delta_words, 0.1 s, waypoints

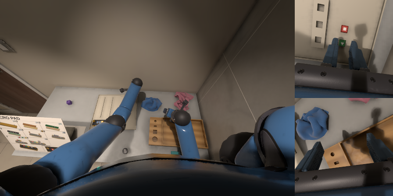R 163 678 310, 2 87 50, 92 18 -34, 94. L -144 786 484, -33 94 0, 1 0 100, 26. Base. Camera 840, 0 84 54, 100 0 0

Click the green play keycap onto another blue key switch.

R right 0 L left 2 down 5 away 1 tipaway 0 B500501500
